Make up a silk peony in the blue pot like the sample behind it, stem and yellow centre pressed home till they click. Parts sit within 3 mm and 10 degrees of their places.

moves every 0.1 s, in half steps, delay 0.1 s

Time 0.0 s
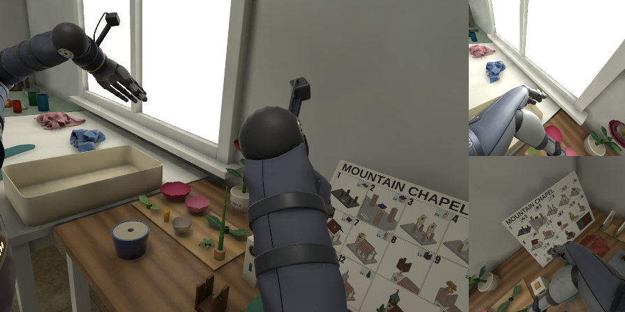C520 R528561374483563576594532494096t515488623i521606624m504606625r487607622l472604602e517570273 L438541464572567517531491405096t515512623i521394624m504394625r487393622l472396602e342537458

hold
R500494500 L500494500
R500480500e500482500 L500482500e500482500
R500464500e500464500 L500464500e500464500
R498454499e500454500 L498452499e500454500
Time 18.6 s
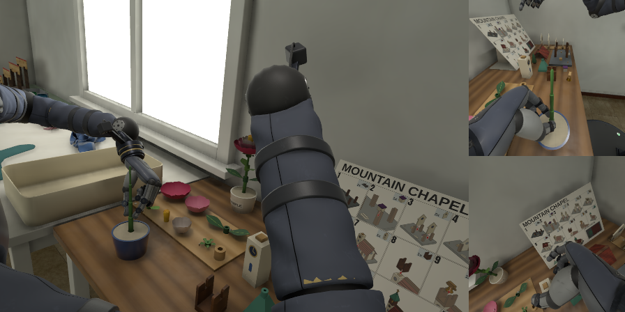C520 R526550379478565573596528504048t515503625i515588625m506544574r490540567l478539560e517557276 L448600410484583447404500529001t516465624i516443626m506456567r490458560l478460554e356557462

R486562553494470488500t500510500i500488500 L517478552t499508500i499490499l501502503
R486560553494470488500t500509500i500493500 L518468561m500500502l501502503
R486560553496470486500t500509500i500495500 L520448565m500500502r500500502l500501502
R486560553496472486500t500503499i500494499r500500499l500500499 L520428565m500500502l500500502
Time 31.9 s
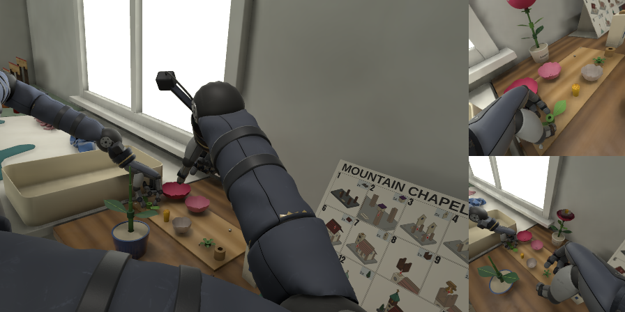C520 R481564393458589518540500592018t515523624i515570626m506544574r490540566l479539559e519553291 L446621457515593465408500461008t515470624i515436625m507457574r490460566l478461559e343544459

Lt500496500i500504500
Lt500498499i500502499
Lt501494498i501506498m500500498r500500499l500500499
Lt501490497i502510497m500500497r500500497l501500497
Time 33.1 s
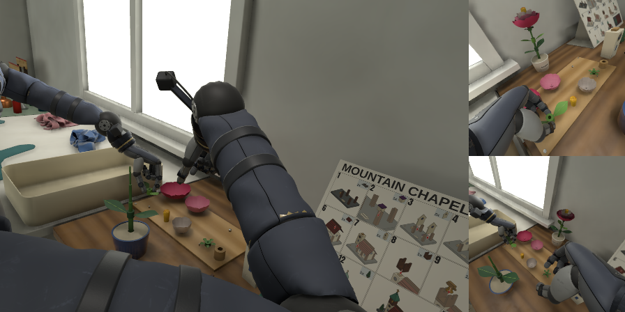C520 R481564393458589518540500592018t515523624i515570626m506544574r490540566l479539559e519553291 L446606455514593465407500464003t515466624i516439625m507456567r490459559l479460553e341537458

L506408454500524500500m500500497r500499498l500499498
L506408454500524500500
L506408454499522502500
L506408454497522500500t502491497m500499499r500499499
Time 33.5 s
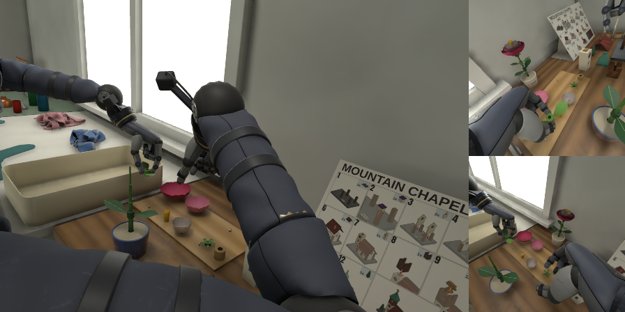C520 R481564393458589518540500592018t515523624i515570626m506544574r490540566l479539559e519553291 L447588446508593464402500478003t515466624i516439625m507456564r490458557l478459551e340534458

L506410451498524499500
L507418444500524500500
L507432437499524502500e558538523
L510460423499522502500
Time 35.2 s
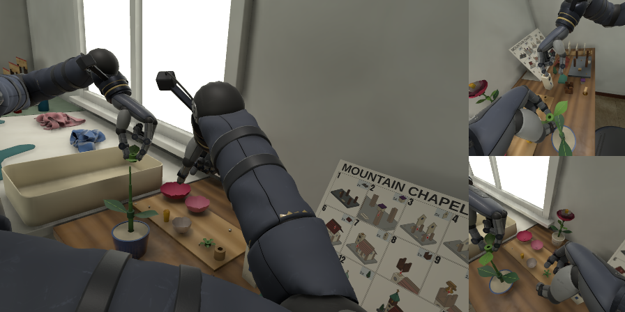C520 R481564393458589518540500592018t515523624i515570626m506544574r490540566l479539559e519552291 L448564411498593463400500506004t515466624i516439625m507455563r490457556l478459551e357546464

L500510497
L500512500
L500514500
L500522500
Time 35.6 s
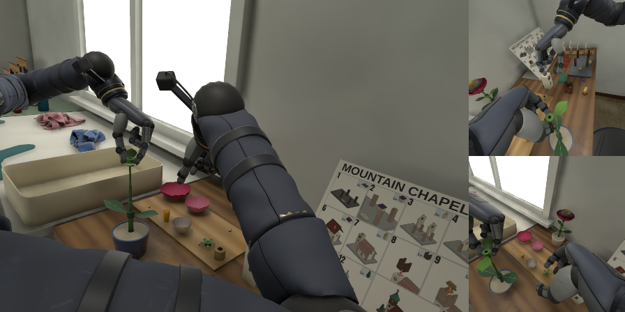C520 R481564393458589518540500591018t515523624i515570626m506544574r490540566l479539559e519552291 L447565409499593463400500504004t515466624i516439625m507455563r490457556l478459551e356546464

L500532500
L500540500
L498544499
L500546500
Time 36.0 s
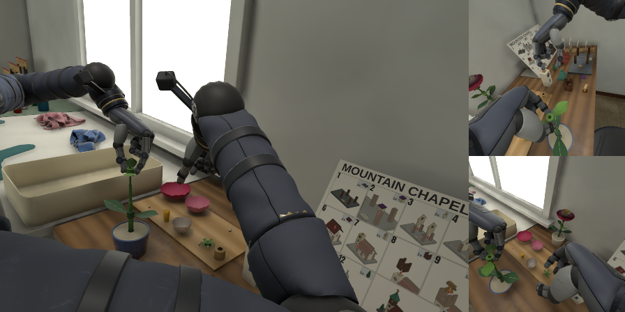C520 R481564393458589518540500592018t515523624i515570626m506544574r490540566l479539559e519552291 L447571409499593463400500505004t515466624i516439625m507455563r490457556l478459551e353546463

L500546500
L500546500
L500544500
L500534500
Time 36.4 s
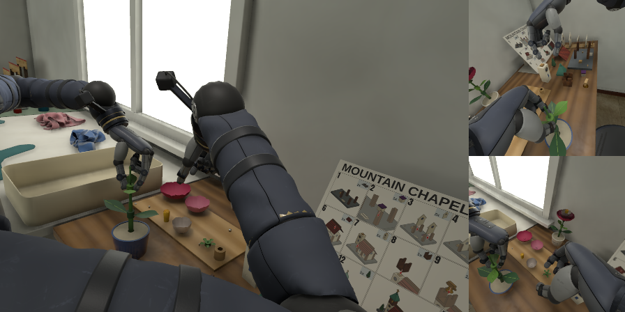C520 R481564393458589518540500592018t515523624i515570626m506544574r490540566l479539559e519552291 L447582409499593463400500505004t515466624i516439625m507455563r490457556l478459551e351547462

L500522500
L500510500
hold
hold
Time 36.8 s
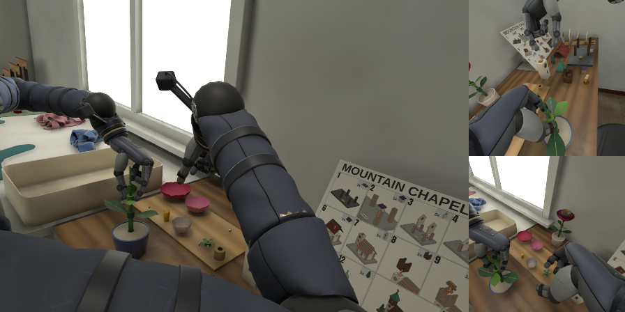C520 R481564393458589518540500592018t515523624i515570626m506544574r490540566l479539559e519552291 L447588409499593463400500505004t515466624i516439625m507455563r490457556l478459551e350548462

hold
L500500500500498500500t501496499i500505499
Lt501500500i500501500
Lt500501500i500499500
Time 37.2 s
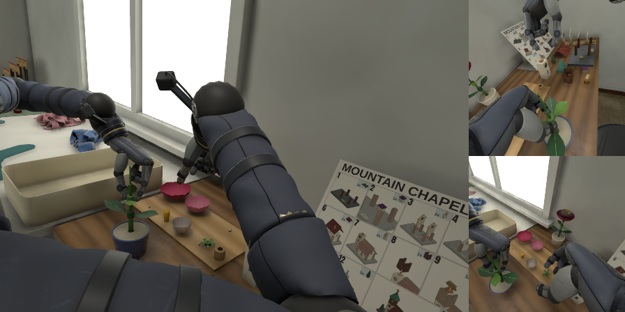C520 R481564393458589518540500592018t515523624i515570626m506544574r490540566l479539559e519552291 L447588409499593463400500504005t516467624i516439626m507455563r490457556l478459551e350548462

Lt500502500i500497500
L500500500500502500500t500503500i500496500
L500496500t500508500i500492500m500500502r500501502l500501501
L500482503t500510500i500491500m500503504r500503503l501503503
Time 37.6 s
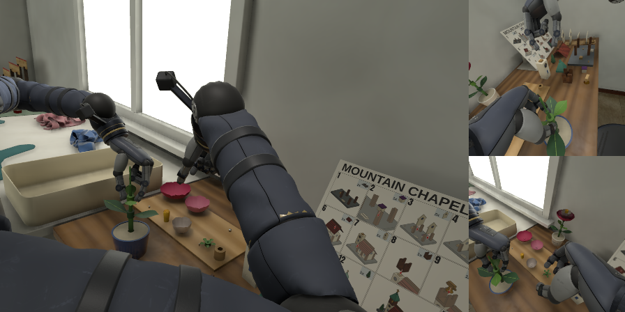C520 R481564393458589518540500591018t515523624i515570626m506544574r490540566l479539559e519552291 L447588409499593463400500505010t516470624i516435626m507455563r490457556l478459551e350548462

L502466510i499493500m500502508r500502506l501502505
L509464530m500501507r500501504
L522472546m499499506
L550484543499498502500r500500502l500500502
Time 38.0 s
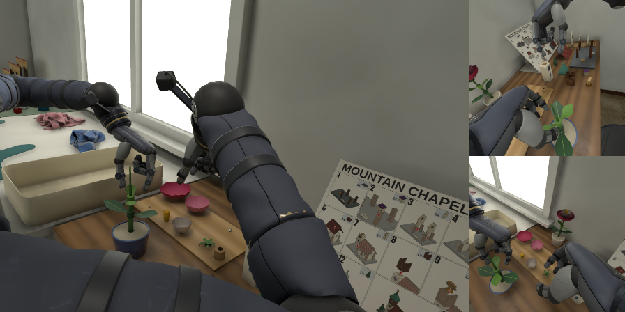C520 R481564393458589518540500592018t515523624i515570626m506544574r490540566l479539559e519552291 L449582414499593463400500504022t515479624i515427626m507457571r490460562l479461556e350547462

L580494531499496502500
L598504522497496500500r500500502l500500502e602560510
L600512519498496499500m500500501r500500502e600548503
L593530515498496499500r500500502l501500502e586542495
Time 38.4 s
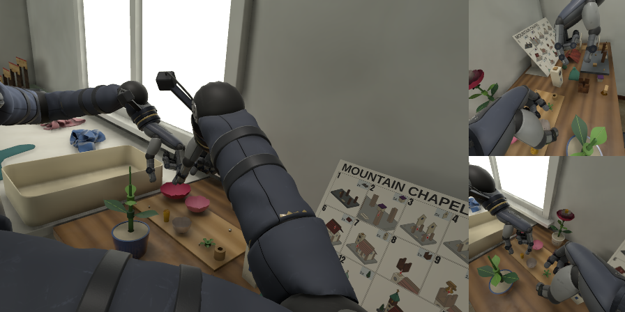C520 R482564393458589518540500591018t515523624i515570626m506544574r490540566l479539559e519553291 L467581421499592461400500502023t516479624i515426626m506457573r490460564l478461558e366557464

L583550515498496499500r500500502
L568570514498494499500l500500501
L558582511
L549586509500496500500
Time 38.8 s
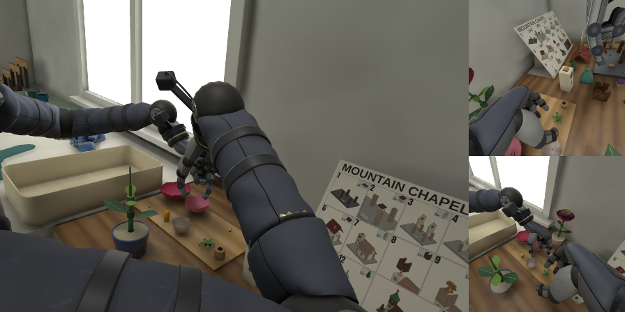C520 R481564393458589518540500591018t515523624i515570626m506544574r490540566l479539559e519552291 L484593424500591459400500499022t516479624i515426626m506457574r490460566l479461560e383566462

L541582507500496500500
L531566507500496497500
L519544505500496497500
L509522502
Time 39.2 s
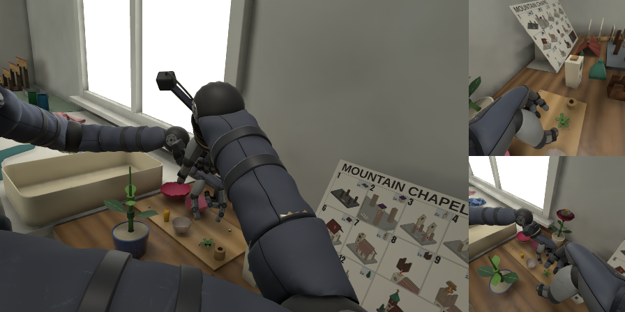C520 R482564393458589518540500591018t515523624i515570626m506544574r490540566l479539559e519552291 L492609425501591458400500497022t516479624i515426626m506457574r490460566l478461560e389574458

hold
hold
hold
L500514490
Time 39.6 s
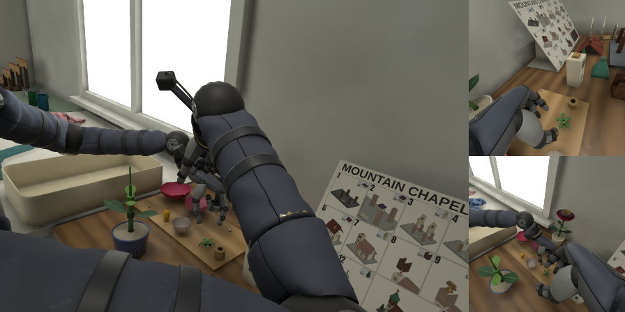C520 R481564393458589518540500592018t515523624i515570626m506544574r490540566l479539559e519552291 L493611426502591458400500496022t516479624i515426626m506457574r490460566l478461560e389576458

L501528480
L503538474
L503538474
L501534483
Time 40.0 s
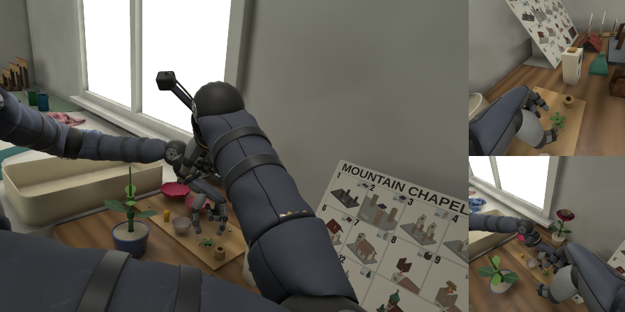C520 R481564393458589518540500591018t515523624i515570626m506544574r490540566l479539559e519552291 L494617421502591458400500496022t516479624i515426626m506457574r490460566l478461560e390578456

L499526494
hold
L500504500
hold
Lt499501501
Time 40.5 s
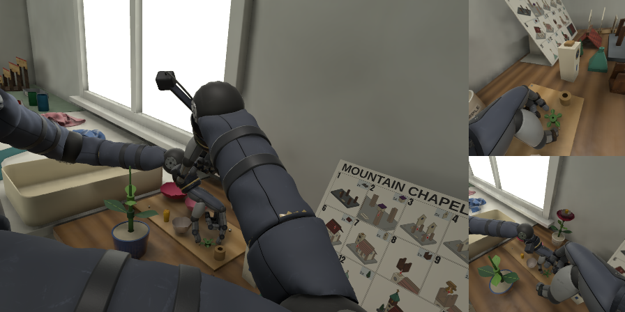C520 R481564393458589518540500592018t515523624i515570626m506544574r490540566l479539559e519552291 L494621420502591458400500496023t516479625i515426626m506457574r490460566l478461560e390581454

hold
L498506499
Lt498501500
L500508497
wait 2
Lt499496500i500505500
Lt499495500i500506500
Li500506500
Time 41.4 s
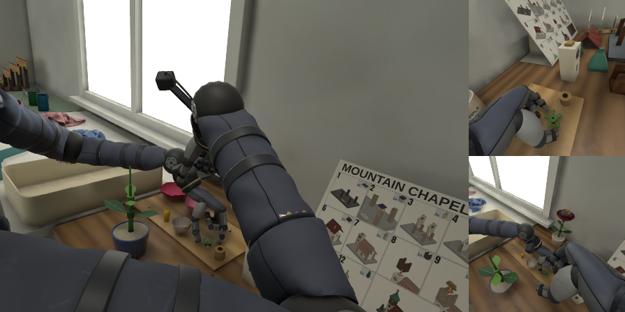C520 R481564393458589518540500592018t515523624i515570626m506544574r490540566l479539559e519552291 L494621420502591459400500496022t516480625i515427626m506457574r490460566l478461560e390581454

Lt499494500i500506500
Lt499494500i500506500
Lt499493499i500507499
Lt499491499i500507500
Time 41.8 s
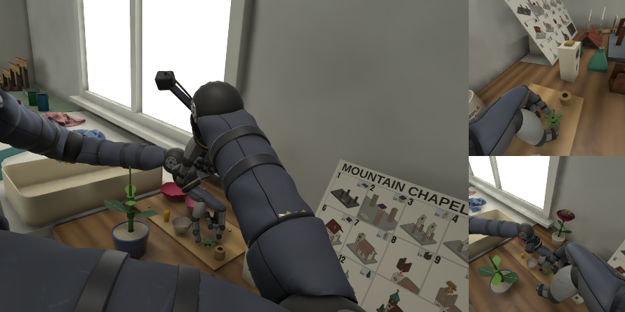C520 R481564393458589518540500592018t515523624i515570626m506544574r490540566l479539559e519552291 L494621420501591459400500496017t516478625i515435626m506457574r490460566l478461560e390581454

Li500506500
Lt499494499i500503499
Lt499490497i501506497m500500497r500500498l501499498
L498506499r500500497
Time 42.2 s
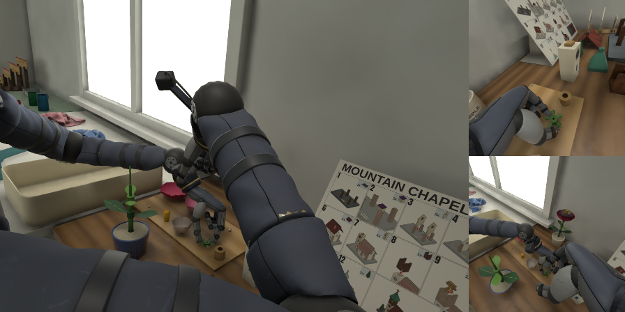C520 R481564393458589518540500592018t515523624i515570626m506544574r490540566l479539559e519552291 L494621420502591459400500496013t516476625i515440626m506457574r490460566l478461560e390581454

L498490499t499488498i501508498m500500497r500500497l501500497
L500470500m500500497r500500497l500500497
L498450499t500494499i501505499m500500497r500500497
L491438498500502500500t501495499m500500497l500499498
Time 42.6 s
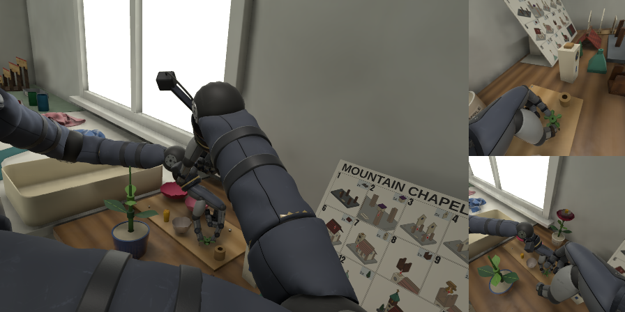C520 R482564393458589518540500591018t515523624i515570626m506544574r490540566l479539559e519552291 L494618420502591458400500496010t515473625i515440626m506456570r490460563l479461556e390580455

L478426498500510500500r500499499
L467416497500518500500
L460410496500520500500e488456524
L455408495500522500500e488454524
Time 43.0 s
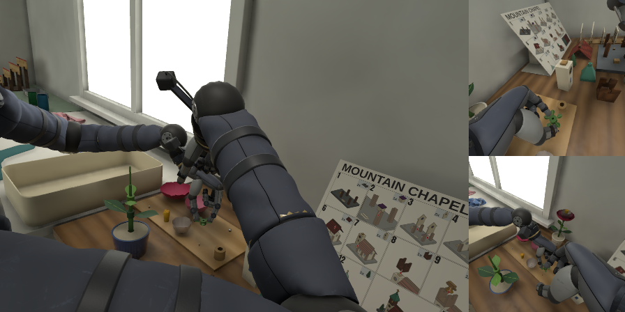C520 R481564393458589518540500591018t515523624i515570626m506544574r490540566l479539559e519552291 L490605419500591459400500501010t516473625i516440626m506456568r490460561l479460555e389574459

L455408495499522502500t501493499i501506498r499499499
L458406495499520502500i501507498m500500499
L458408495499520502500t501492498i501508498r500499498l500500499
L455410495499522502500t501491498m500499498r500499498
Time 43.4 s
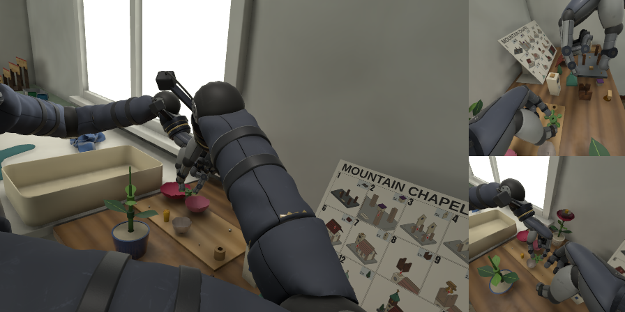C520 R481564393458589518540500592018t515523624i515570626m506544574r490540566l479539559e519553292 L479582418493591460402500518010t516473625i516440626m506456567r490459560l479460554e386564463

L448416494500522500500m500499498l500499498
L439428492500522500500
L425458491499522502500m500500499r500500499
L419488492499520502500
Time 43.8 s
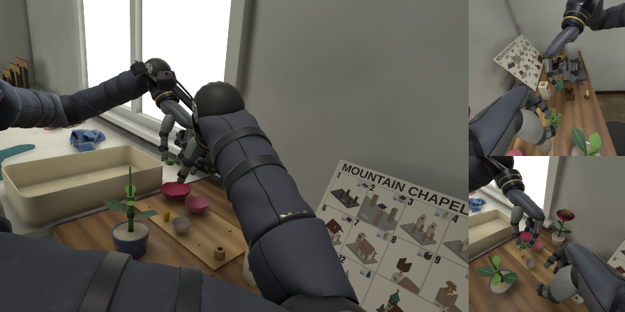C520 R482564393458589518540500592018t515523624i515570626m506544574r490540566l479539559e519553292 L469566417487591461405500532010t516473625i516440626m506455565r490458558l478459553e384557466

L434508493499514502500
L458518495
L481514498t500493499i500507498
Lt500495499i500505498m500500501r500500501l500501501
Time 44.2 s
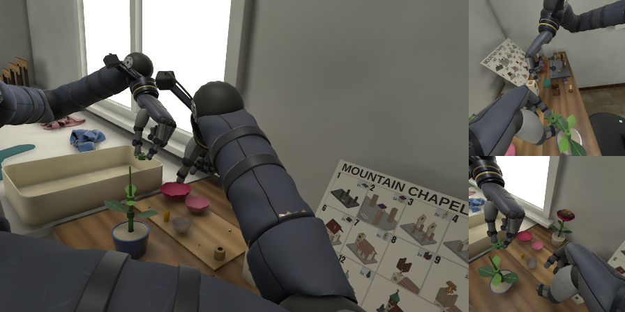C520 R481564393458589518540500592018t515523624i515570626m506544574r490540566l479539559e519553291 L453564415482591463410500543010t516473625i516440626m506455565r490458557l478459552e373555466

Lm500501502r500500502
Ll501501502
L500500497m500500502
L492500488
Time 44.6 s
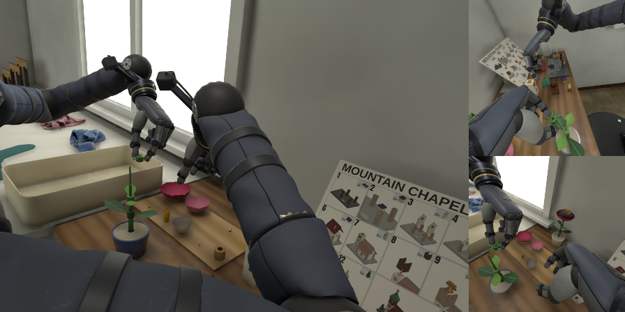C520 R481564393458589518540500591018t515523624i515570626m506544574r490540566l479539559e519553291 L453565415482591463410500543010t516473625i516440625m506456567r490458559l478460553e372555466

L483498479
L482498478
L485498480
L492504488
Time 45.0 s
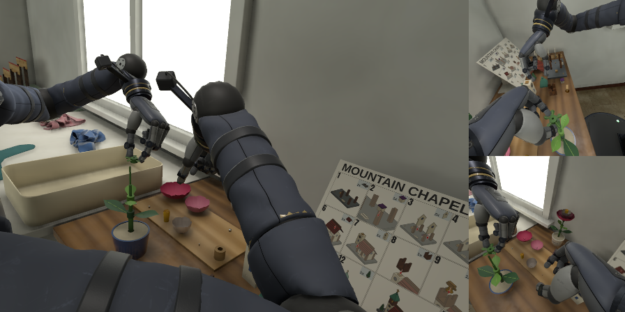C520 R481564393458589518540500592018t515523624i515570626m506544574r490540566l479539559e519553291 L450564411482591463410500543011t516473625i516440625m506456568r490458560l479460554e370555466

L497508497
L500510500
L500512500
L500516500
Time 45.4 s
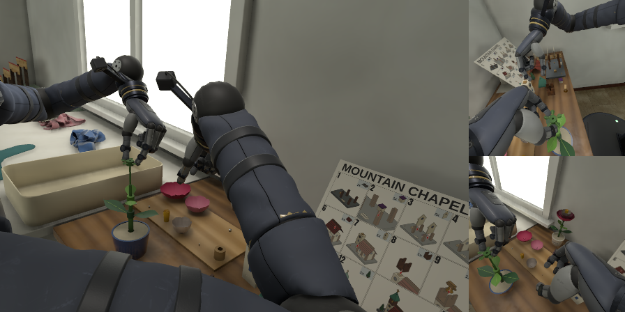C520 R481564393458589518540500592018t515523624i515570626m506544574r490540566l479539559e519553291 L449566410482591463410500543011t516473625i516440625m506456568r490458560l479460554e369555465

L500520500
L500524500
L500528500
L500530500
